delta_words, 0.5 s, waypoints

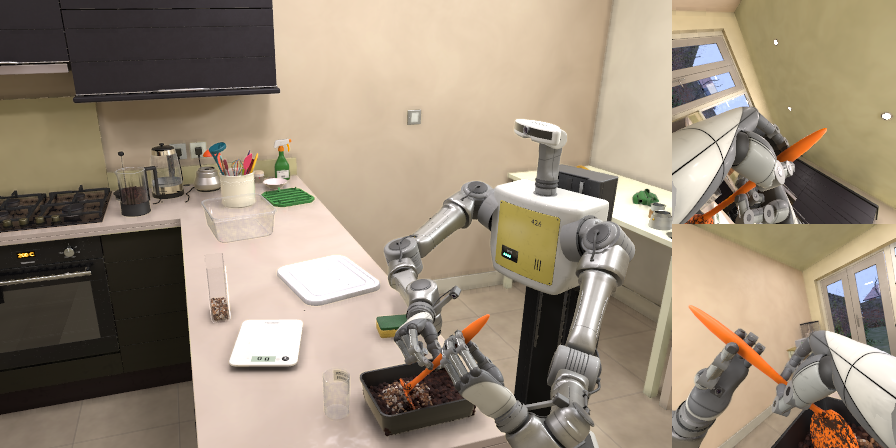R 186 650 938, 27 50 -82, -73 -45 -51, 0, tips 18 40 122, 19 62 124, 7 49 68, -11 46 60. L 236 577 925, -27 -44 86, 74 48 48, 7, tips 17 -41 132, 23 -65 134, 6 -64 134, -11 -63 131. Base. Camera 791, -1 34 94, 100 2 0

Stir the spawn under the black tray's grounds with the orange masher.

R up 1 tipaway 0 open 1t501513495i502488494m500499501r500500500 L right 1 tipaway 0 close 7t500469485i499519492m500508496r500506498 B500500500
